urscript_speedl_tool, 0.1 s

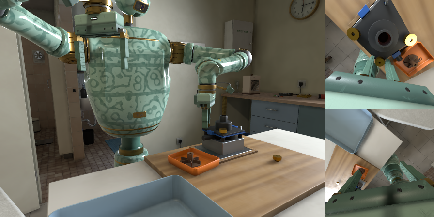R -154 -28 519, 0 100 0, -97 0 23, 110. L 164 191 747, 0 100 -1, -41 -1 -91, 31. Base. Camera 309, 0 17 99, 100 2 0

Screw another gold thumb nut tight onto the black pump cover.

speedl(in_tool([0.000, 0.000, 0.000, 0.00, 0.00, 0.00]), a=5) # right
rq_move(0) # right
speedl(in_tool([0.000, 0.000, 0.000, -0.01, -0.02, 1.58]), a=5) # left
rq_move(212) # left
set_base([0.000, 0.000, 0.00])
